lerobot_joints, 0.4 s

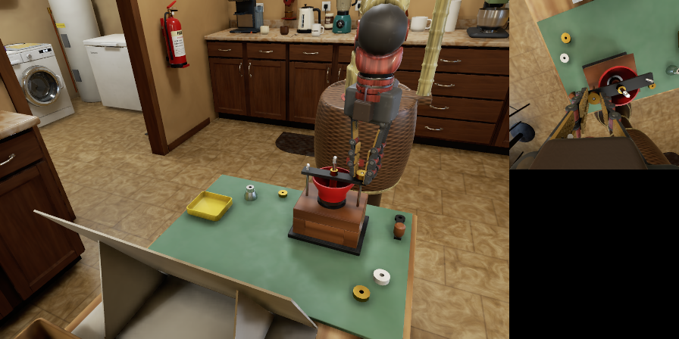R joints -5 18 24 86 0 51 23, 632 49 1032, 0 0 -100, -31 -95 0, 24. Torso joints 254. Camera 1267 78 1399, -79 -35 -51, -38 93 -5
{"j1.pos": -4.7, "j2.pos": 17.7, "j3.pos": 24.3, "j4.pos": 86.4, "j5.pos": -0.2, "j6.pos": 51.5, "j7.pos": 22.6, "grip.pos": 18, "t1.pos": 254.4}

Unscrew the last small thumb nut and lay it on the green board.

{"j1.pos": -4.6, "j2.pos": 17.8, "j3.pos": 24.4, "j4.pos": 86.1, "j5.pos": 0.1, "j6.pos": 51.8, "j7.pos": -30.6, "grip.pos": 14, "t1.pos": 254.4}
